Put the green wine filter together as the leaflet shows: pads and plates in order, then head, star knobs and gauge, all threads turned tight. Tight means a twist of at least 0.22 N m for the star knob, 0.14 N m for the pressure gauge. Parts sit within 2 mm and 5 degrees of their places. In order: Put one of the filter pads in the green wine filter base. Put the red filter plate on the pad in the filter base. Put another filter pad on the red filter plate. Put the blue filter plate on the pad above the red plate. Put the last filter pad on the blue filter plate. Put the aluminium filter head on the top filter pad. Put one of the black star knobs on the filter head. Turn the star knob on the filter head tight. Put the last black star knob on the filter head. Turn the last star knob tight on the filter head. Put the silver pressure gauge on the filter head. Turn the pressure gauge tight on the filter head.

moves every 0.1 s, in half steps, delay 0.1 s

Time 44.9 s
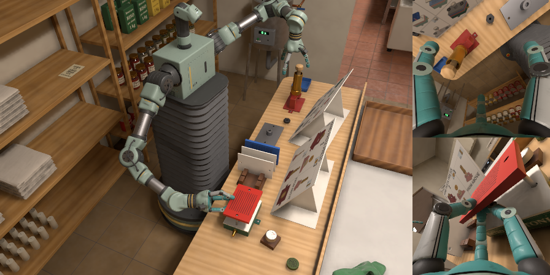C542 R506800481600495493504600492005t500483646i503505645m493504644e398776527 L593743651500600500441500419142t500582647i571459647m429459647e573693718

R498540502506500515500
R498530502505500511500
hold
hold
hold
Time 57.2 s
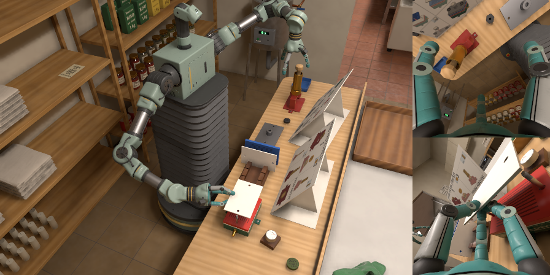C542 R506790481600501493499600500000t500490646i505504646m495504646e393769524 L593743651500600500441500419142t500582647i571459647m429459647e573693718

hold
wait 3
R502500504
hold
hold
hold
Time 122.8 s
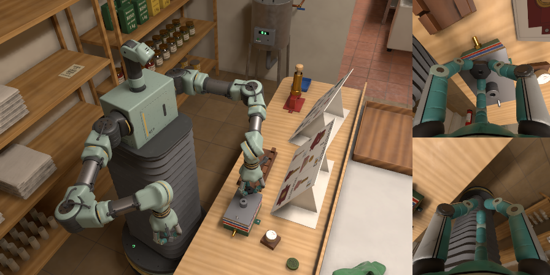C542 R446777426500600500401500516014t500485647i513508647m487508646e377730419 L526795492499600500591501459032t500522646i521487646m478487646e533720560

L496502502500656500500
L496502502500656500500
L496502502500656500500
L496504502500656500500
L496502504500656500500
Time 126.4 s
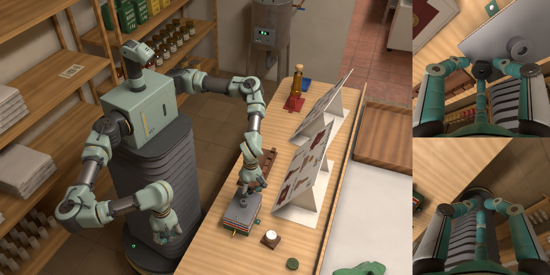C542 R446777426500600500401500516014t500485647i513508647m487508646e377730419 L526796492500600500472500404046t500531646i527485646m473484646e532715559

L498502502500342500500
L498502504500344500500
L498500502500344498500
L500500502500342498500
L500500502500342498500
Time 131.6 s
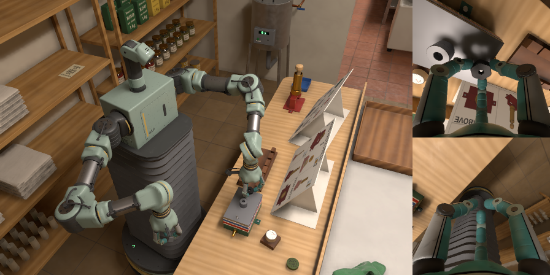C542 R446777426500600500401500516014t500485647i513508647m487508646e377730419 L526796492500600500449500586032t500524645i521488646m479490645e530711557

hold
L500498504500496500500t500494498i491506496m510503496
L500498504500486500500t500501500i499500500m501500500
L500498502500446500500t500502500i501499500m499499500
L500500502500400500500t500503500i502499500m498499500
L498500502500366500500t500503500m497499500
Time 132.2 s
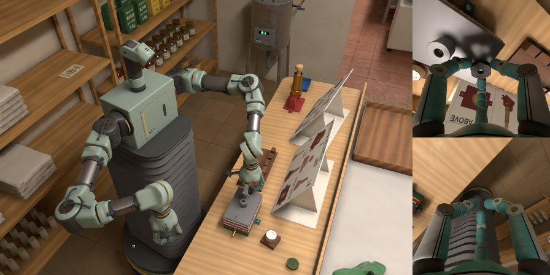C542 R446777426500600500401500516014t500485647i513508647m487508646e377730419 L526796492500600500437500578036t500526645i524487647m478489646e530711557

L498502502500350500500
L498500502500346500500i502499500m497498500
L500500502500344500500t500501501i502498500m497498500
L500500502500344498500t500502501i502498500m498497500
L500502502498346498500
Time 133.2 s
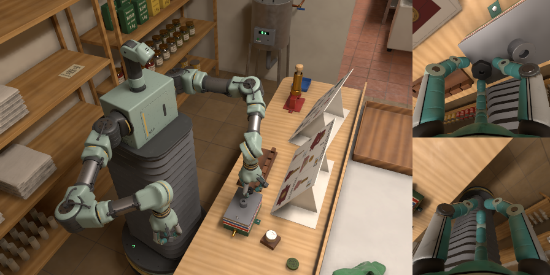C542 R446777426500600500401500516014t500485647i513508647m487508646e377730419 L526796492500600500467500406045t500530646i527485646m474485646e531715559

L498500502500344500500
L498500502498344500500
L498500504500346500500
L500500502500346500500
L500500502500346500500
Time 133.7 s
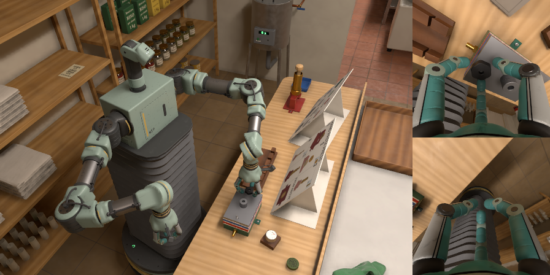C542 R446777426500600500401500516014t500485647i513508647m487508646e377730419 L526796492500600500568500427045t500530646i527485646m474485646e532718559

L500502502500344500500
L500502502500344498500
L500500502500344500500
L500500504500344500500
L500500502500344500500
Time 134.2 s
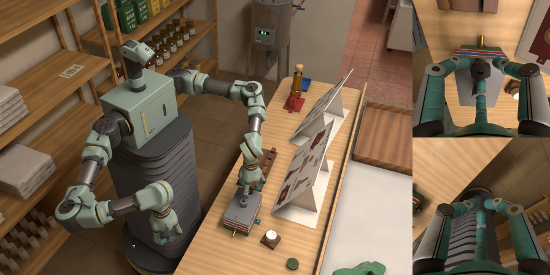C542 R446777426500600500401500516014t500485647i513508647m487508646e377730419 L526796492500600500597500526045t500530646i527485646m474485646e533722560

L498500504500344500500
L498502502500346500500
L498500502500354498500
L498502502500394500500
L500500502500440500500
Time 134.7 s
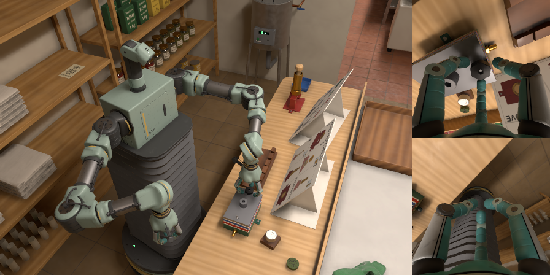C542 R446777426500600500401500516014t500485647i513508647m487508646e377730419 L526796492500600501524500597045t500530646i527485646m474485646e533727561

L500500502
hold
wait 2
Lt500492500i493504500m506504500
L498500502500510500500t500489500i490506500m509505500
L498500502500552500500t500489500i490506500m509505500
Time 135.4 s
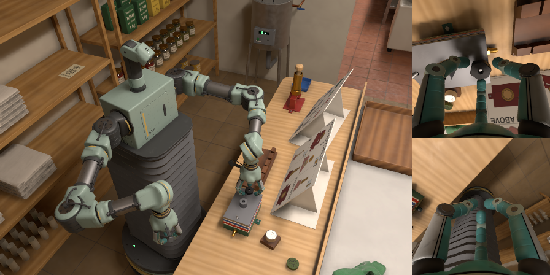C542 R446777426500600500401500516014t500485647i513508647m487508646e377730419 L526796492500600500508500600043t500529646i526485646m474485646e533728561

L500500502500598500500t500499499i497502498m502501499
L500502502500634500500t500495496i492506495m507503496
L500502502498650500500t500491494i487509492m513507493
L500500502498654500500t500490495i487510493
L500500504500656500500t500489495i485510492m514507493
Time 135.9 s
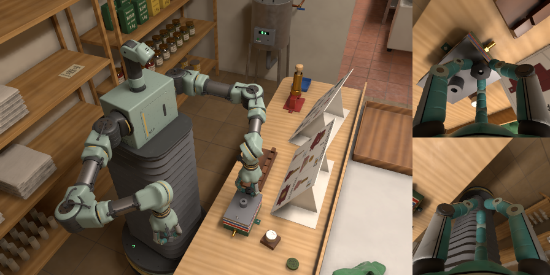C542 R446777426500600500401500516014t500485647i513508647m487508646e377730419 L526797492500600500565500576032t500524646i521487646m479489646e533725561

L500498502500656500500t500487495i484511491m517508492
L500498502500656500500i483512491m518509491
L500498504500654500500m518508491
L500498504500654500500
L500498504500656500500
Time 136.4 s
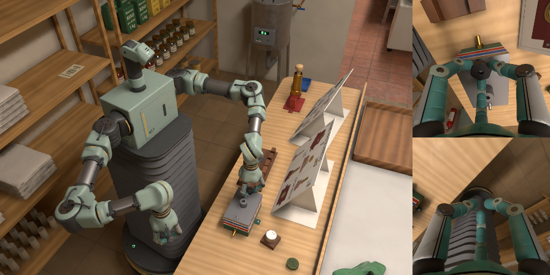C542 R446777426500600500401500516014t500485647i513508647m487508646e377730419 L526797492500600500598500478031t500523645i520487646m479489645e533720560

L500498504500656500500
L500500504500656500500
L502500504500656500500t500487494i484513491
L502498504500656500500
L502498504500656500500
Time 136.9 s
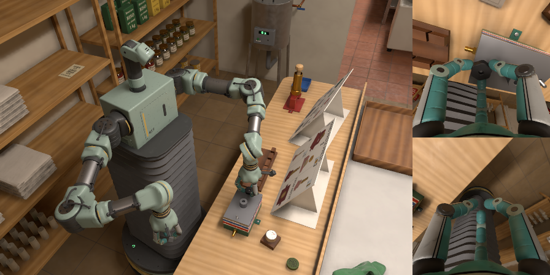C542 R446777426500600500401500516014t500485647i513508647m487508646e377730419 L526797492500600500526500404031t500523646i520488646m479489645e532717559

L502498504500656500500
L502500502500656500500
L502498502500656500500
L502498502500654500500
L502498502500654500500
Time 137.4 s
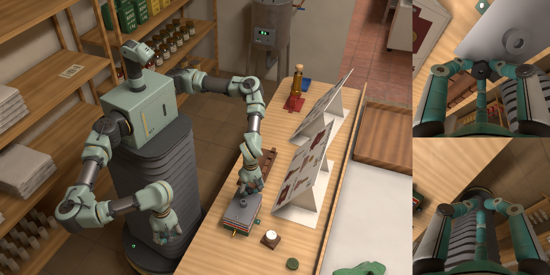C542 R446777426500600500401500516014t500485647i513508647m487508646e377730419 L526797492500600500427500432031t500524646i521488646m479489645e531714558

L502500502500656500500
L502498502500656500500
L502498502500656500500
L500498502500656500500
L500498502500648500500
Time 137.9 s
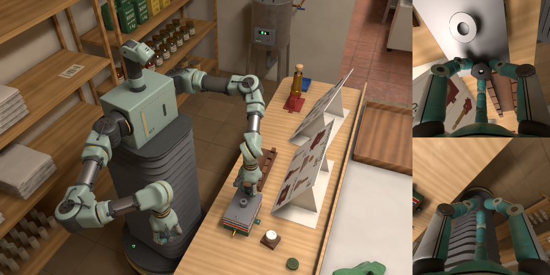C542 R446777426500600500401500516014t500485647i513508647m487508646e377730419 L526797492500600500406500533031t500524646i521489646m480489645e530712557

L500498502500608500500
L500498502500560500500
Lt500488495i487510493m513506494
Lt500491497i490508495m510504496
hold
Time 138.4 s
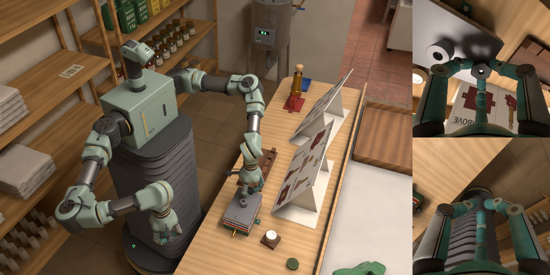C542 R446777426500600500401500516014t500485647i513508647m487508646e377730419 L526797492500600500448500585032t500524646i522489646m480489645e530711557

Lt500490496
Li489508495
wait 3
L500498502498498500500t500495498i494504497m505503498
L500498502498486500500t500501500i499500500m501500500
L500498502500446500500t500502500i501499500m499499500
L498498502500400500500t500502500i502499500m498498500
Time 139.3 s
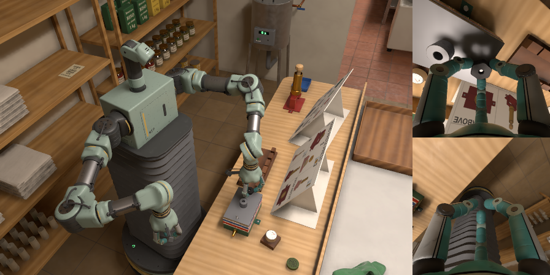C542 R446777426500600500401500516014t500485647i513508647m487508646e377730419 L526797492500600500447500585033t500525646i523489646m480489646e530711557

L498500502500366500500t500503500i503498500m496498500
L498500502500350500500
L500502504500346500500
L500500504500346500500t500501500i501498500m498499500
L500500504500346500500t500501500m498499500
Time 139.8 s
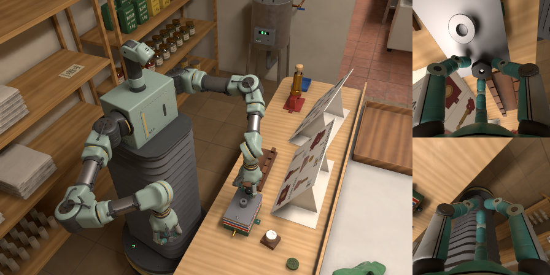C542 R446777426500600500401500516014t500485647i513508647m487508646e377730419 L526796492500600500401500516042t500529646i526487646m476486646e530712557

L498500502500346500500t500501500
L500500502500344498500t500501500i500499500
L500502502500344498500
L500502504500344498500m499499500
L500500502498346500500
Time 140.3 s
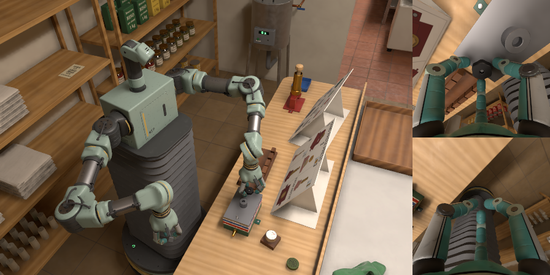C542 R446777426500600500401500516014t500485647i513508647m487508646e377730419 L526796492500600501448501414045t500530646i526485646m474485646e531714558

L498500504498346500500
L498500502498346500500
L498502502500344500500
L500500502500344500500
L500500502500344500500
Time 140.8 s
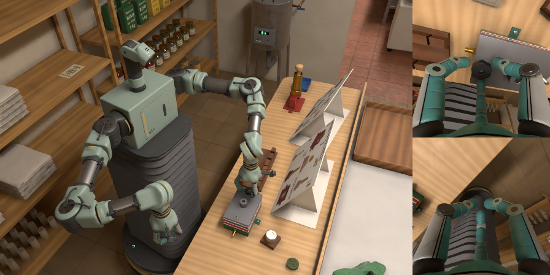C542 R446777426500600500401500516014t500485647i513508647m487508646e377730419 L526796492500600500541500409045t500531646i526485646m473484646e532717559

L500500502500346500500
L498502504500346500500
L500500502500344500500
L500500502500344500500
L500500502500344500500
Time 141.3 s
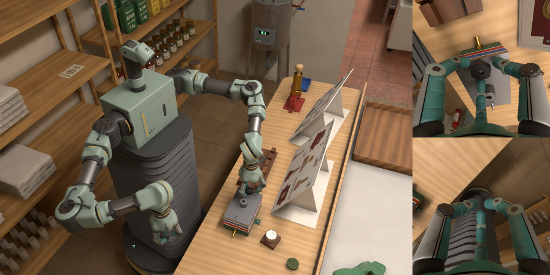C542 R446777426500600500401500516014t500485647i513508647m487508646e377730419 L526796492500600500600500494045t500531646i526485646m473484646e533720560

L498502502500346500500
L498500504500346500500
L498500502500346500500
L500500502500352500500
L500500502500392500500
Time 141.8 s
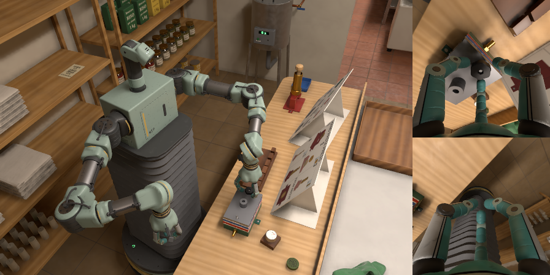C542 R446777426500600500401500516014t500485647i513508647m487508646e377730419 L526796492500600500552500585045t500531646i526485646m473484646e533725561

hold
hold
L498502502500494500500
hold
hold
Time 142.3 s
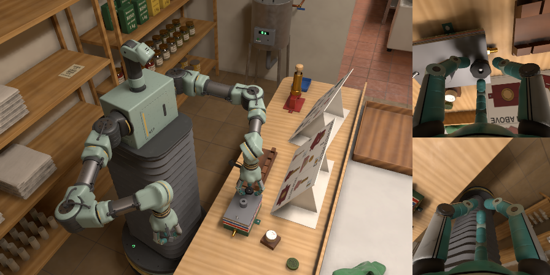C542 R446777426500600500401500516014t500485647i513508647m487508646e377730419 L526796492500600500507500600045t500531646i526485646m473484646e533728561

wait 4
L498502504
hold
hold
hold
L500500502500502500500t500497500i497502500m502502500
L500500502500512500500t500489500i490506500m509506500
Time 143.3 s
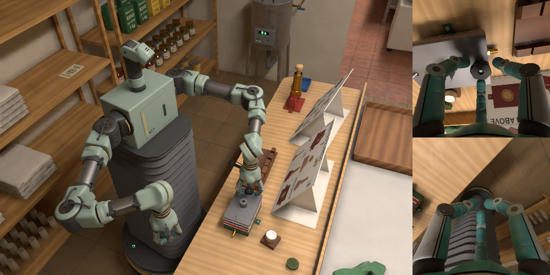C542 R446777426500600500401500516014t500485647i513508647m487508646e377730419 L526797492500600500507500600045t500530646i526485646m473484646e533728561

L500500502500552500500
L500500502500598500500t500494500i497501500m509505500
L500500502500634500500t500498498i495504497m503501498
L500502502500650500500t500493496i489508494m509504495
L500502502500654500500t500490495i485510492m512506493
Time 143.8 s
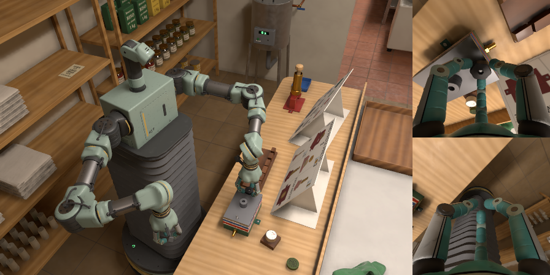C542 R446777426500600500401500516014t500485647i513508647m487508646e377730419 L526797492500600500556500583034t500524647i522487647m478488647e533725561

L500500502498656500500t500489495i484510492m514507493
L500500502500656500500t500488495i483511491m515508493
L500500502500656500500t500487494i481512490m517509491
L500500502500654500500
L500500502500654500500i482512490
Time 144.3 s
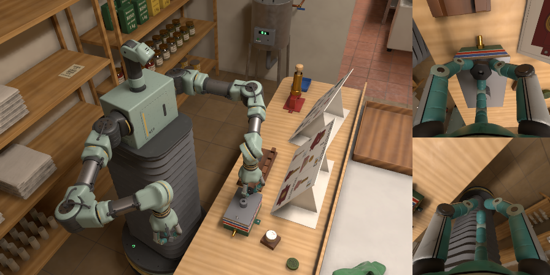C542 R446777426500600500401500516014t500485647i513508647m487508646e377730419 L526797492500600500599500489032t500523646i521488646m479488645e533721560

L500498504500656500500
L500498504500656500500
L500498504500656500500
L500500504500656500500
L500498504500656500500
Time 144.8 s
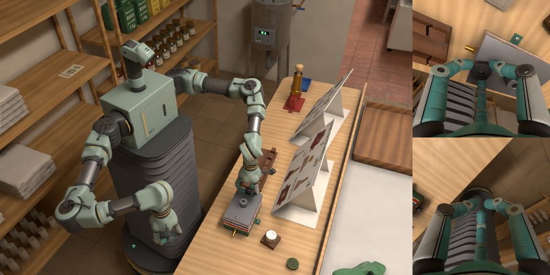C542 R446777426500600500401500516014t500485647i513508647m487508646e377730419 L526797492500600500537500407032t500523646i520488646m479489645e532717559

L500498504500656500500
L500498502500656500500
L500500502500656500500
L500498502500656500500
L502498504500656500500
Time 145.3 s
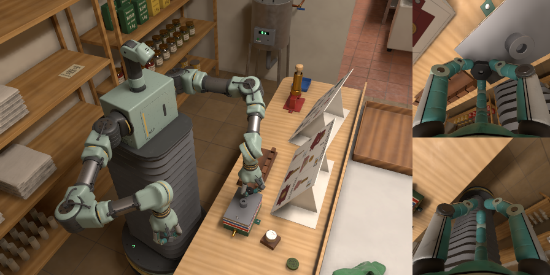C542 R446777426500600500401500516014t500485647i513508647m487508646e377730419 L526797492500600500435500424032t500524646i520488646m479489645e531714558

L502498504500656500500
L502500504500654500500t500486494i483512491m518507492
L500500502500654500500
L500498502500656500500
L500498502500656500500
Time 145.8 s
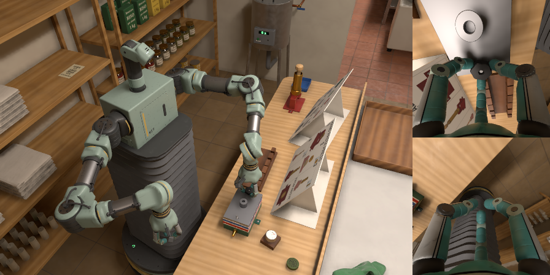C542 R446777426500600500401500516014t500485647i513508647m487508646e377730419 L526797492500600500402500522032t500524646i521489646m480488645e531712558

L500498502500648500500
L500500502500608500500
Li481511490m516508492
Lt500488495i484509492m512507494
Lt500491496i487507494m509505496
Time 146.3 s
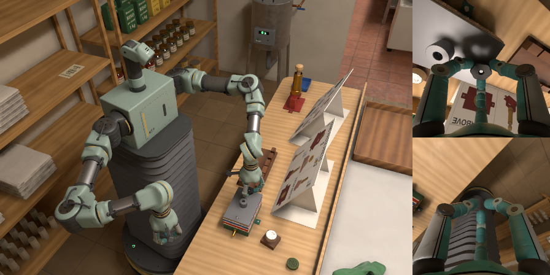C542 R446777426500600500401500516014t500485647i513508647m487508646e377730419 L526797492500600500447500585032t500524646i522489646m480488645e530711557

L500498502500502498500
Li487508494
Lt500490496
L500500504500498500500t500495498i493504497m505503498
L500500504500494500500t500499500i499500500m501500500
L500500504500466500500t500501500i501499500m499499500
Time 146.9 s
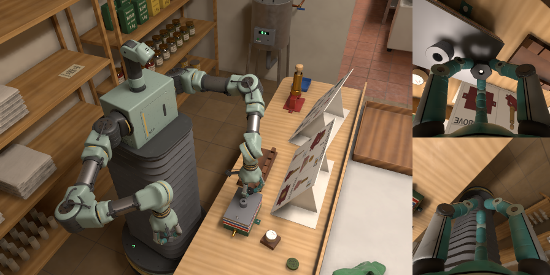C542 R446777426500600500401500516014t500485647i513508647m487508646e377730419 L526797492500600500448500586033t500525646i522489646m479488645e530711557

L500500502500422500500t500503500i502499500m498499500
L500500502500380500500t500504500i502498500m497499500
L500500502500356500500m497499500
L498500504498348500500t500501500i502498500m498499500
L498500502498346500500t500501500i502498500m498499500
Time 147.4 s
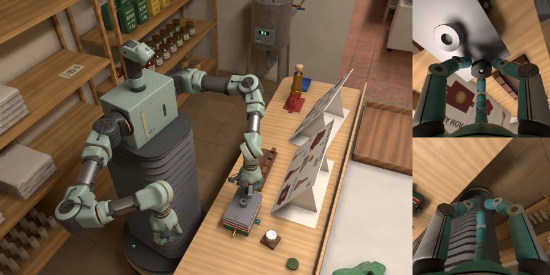C542 R446777426500600500401500516014t500485647i513508647m487508646e377730419 L526797492500600501411500547040t500529646i525487647m477487646e530711557

L498500502498346500500t500501500m498498500
L500500502500346500500m498498501
L500502504500346500500
L500502502500344500500t500501501i500499500
L498502504500344500500
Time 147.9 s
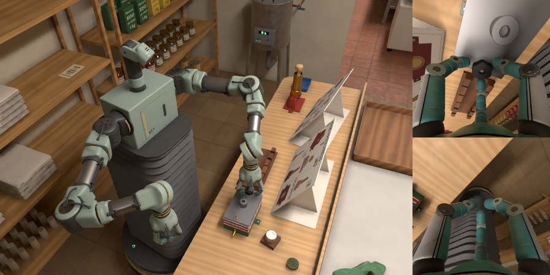C542 R446777426500600500401500516014t500485647i513508647m487508646e377730419 L526797492500600500423500436045t500530646i527485647m474484647e531714558

L500500502500344500500t500501500
L500500502500346500500
L500500502500346500500
L498500504500346498500
L498500502500344498500
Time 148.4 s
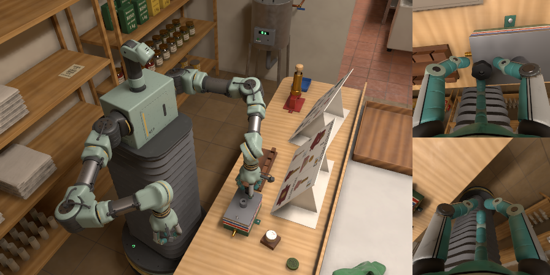C542 R446777426500600500401500516014t500485647i513508647m487508646e377730419 L526797492500600500521500402046t500531646i526484647m473484647e532717559

L498500502500344498500
L500500502500344500500
L500500502498346500500
L500502502498346500500
L500502502500346500500
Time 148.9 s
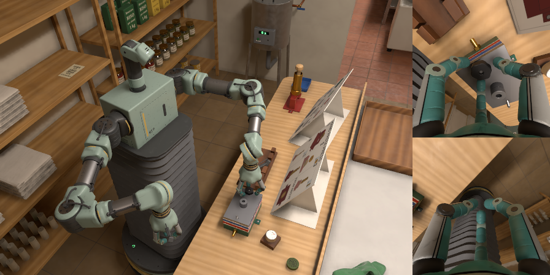C542 R446777426500600500401500516014t500485647i513508647m487508646e377730419 L526797492500600500593500463046t500531646i526484647m473484647e532719560

L498500502500344500500
L500500504500344500500
L500500502500344500500
L500502504500344500500
L498502502500346500500
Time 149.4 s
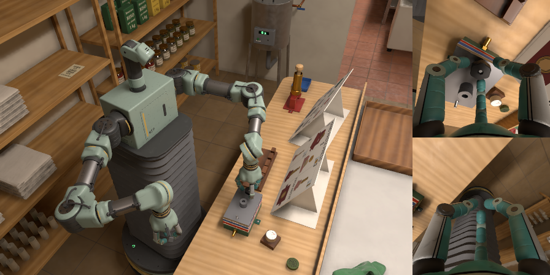C542 R446777426500600500401500516014t500485647i513508647m487508646e377730419 L526797492500600500576500565046t500531646i526484647m474484647e533724561

L498500502500372500500
L498500502500418500500
hold
hold
hold
